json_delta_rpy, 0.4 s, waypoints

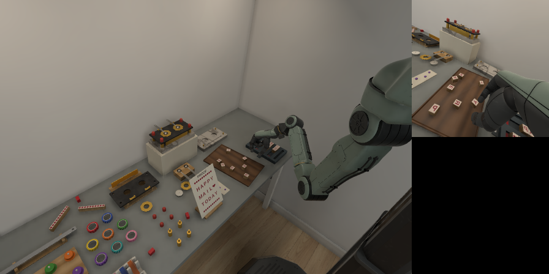R 527 -163 110, -4 26 -96, 98 20 1, 14, tips 20 33 148, 20 80 150, 8 52 90, -13 48 79. Base. Camera 3 678 931, 59 -52 -62, -62 -78 5

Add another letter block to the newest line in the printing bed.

{"arm": {"position": {"x": -37.8, "y": 79.9, "z": -16.9}, "rotation": {"roll": 8.2, "pitch": 2.4, "yaw": 3.2}, "thumb": {"thumb_x": -0.7, "thumb_y": 0.7, "thumb_z": 0.0}, "index": {"index_x": -0.2, "index_y": -0.3, "index_z": -0.1}, "middle": {"middle_x": -0.3, "middle_y": 0.4, "middle_z": -0.2}, "ring": {"ring_x": 0.0, "ring_y": 0.0, "ring_z": 0.1}}}
